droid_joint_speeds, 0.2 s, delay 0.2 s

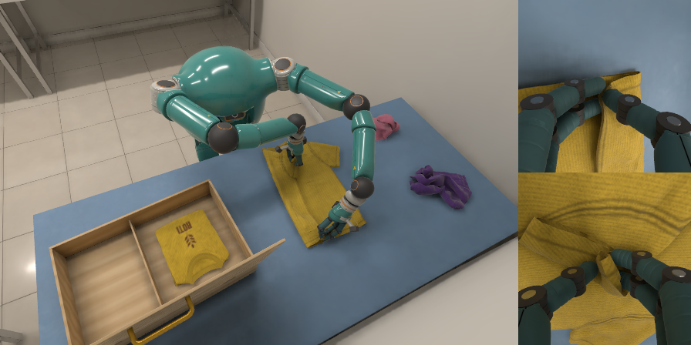R joints 130 11 -90 92 -83 66 107, 336 206 32, 1 15 -99, -100 0 -1, 11, tips 0 -15 145, 12 14 146, -12 13 146. L joints 113 58 -98 66 -49 52 -76, 677 155 34, 17 -48 -86, -11 -88 47, 0, tips 0 7 143, 12 -7 145, -12 -8 145. Torso joints 383. Base. Camera 969 -271 1030, -52 26 -82, 37 93 5

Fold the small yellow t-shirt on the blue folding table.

[0.01, -0.01, 0.01, -0.02, 0.01, 0.01, -0.01, 0.79, 0.000, -0.010, -0.002, 0.000, 0.009, -0.001, 0.000, 0.010, -0.002, -0.05, 0.08, 0.07, 0.01, 0.05, 0.00, -0.09, 0.84, 0.000, 0.005, -0.001, 0.000, -0.005, -0.001, 0.000, -0.006, -0.002, 0.000, 0.000, 0.000, 0.00]
